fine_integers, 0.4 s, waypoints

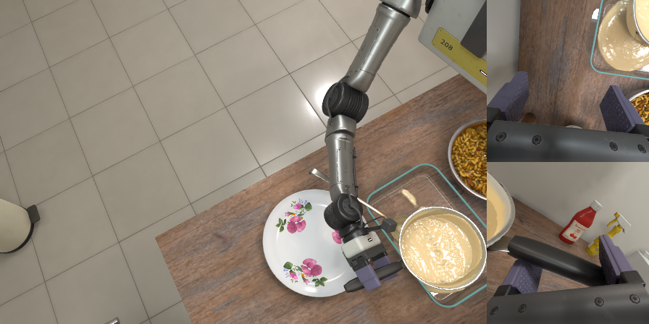R 605 244 170, 24 97 -3, 67 -14 73, 74. L 305 489 284, 37 6 -93, -19 -97 -14, 94. Camera 818 185 1178, -14 -35 -93, -78 62 -11
60533,24413,17017,-9695,-17891,-19066,7434,30472,48915,28365,-29709,3227,-5534,9400

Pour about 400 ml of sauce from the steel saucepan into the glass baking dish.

60635,24461,17056,-10095,-17332,-18702,7200,30534,48955,28406,-29702,3211,-5539,9400
